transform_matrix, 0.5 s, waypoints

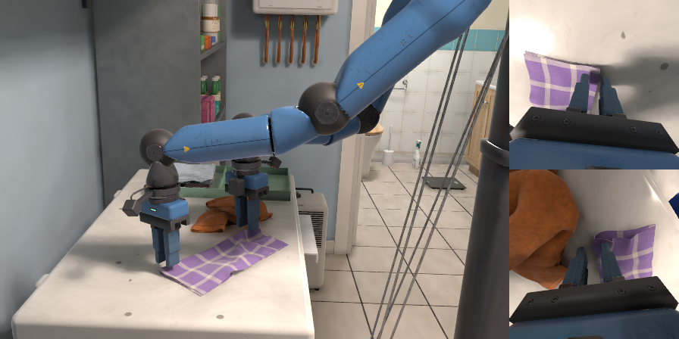R 482 18 32, -5 4 -100, -79 61 6, 25. L 633 214 32, -5 4 -100, 79 -61 -6, 21. Base. Camera 435 1150 502, 3 -96 -29, -100 -4 2
right matrix: -0.612 -0.789 -0.046 0.482 -0.791 0.611 0.040 0.018 -0.003 0.061 -0.998 0.032; gripper: 0.025
left matrix: 0.616 0.786 -0.052 0.633 0.788 -0.615 0.036 0.214 -0.004 -0.063 -0.998 0.032; gripper: 0.021
base: 0.000 0.000 0.000

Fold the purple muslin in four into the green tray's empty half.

right matrix: -0.612 -0.790 0.031 0.488 -0.791 0.612 -0.016 0.014 -0.006 -0.034 -0.999 0.069; gripper: 0.052
left matrix: 0.615 0.788 0.022 0.639 0.788 -0.615 -0.020 0.209 -0.003 0.030 -1.000 0.069; gripper: 0.054
